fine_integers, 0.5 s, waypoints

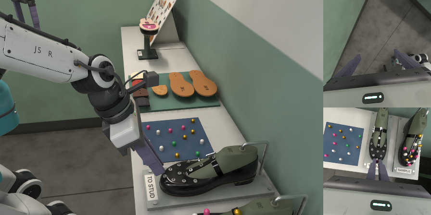R 229 -542 81, 32 -28 -91, -65 -76 1, 10. L 484 471 139, 0 0 -100, 0 -100 0, 128. Camera -99 -832 522, 64 54 -55, 64 -76 0
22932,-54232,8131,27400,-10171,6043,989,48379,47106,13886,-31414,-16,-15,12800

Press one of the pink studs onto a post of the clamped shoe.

23699,-54860,6102,27404,-10157,6046,19,48396,47090,13894,-31412,-33,-14,12800
